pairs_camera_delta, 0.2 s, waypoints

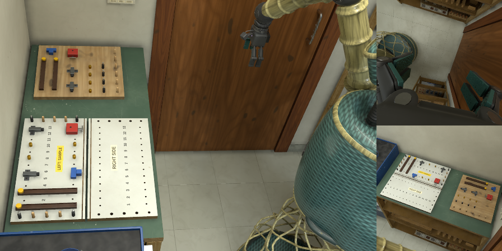R 279 -302 2052, -15 68 72, -10 -74 67, 112. Base. Camera 1472, 14 -68 -72

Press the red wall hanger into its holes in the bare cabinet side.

position x=-2 y=+0 z=+2 rotation rx=-0.1 ry=+0.2 rz=-0.2 | base forward=+27 left=+0 turn_left=+0.1
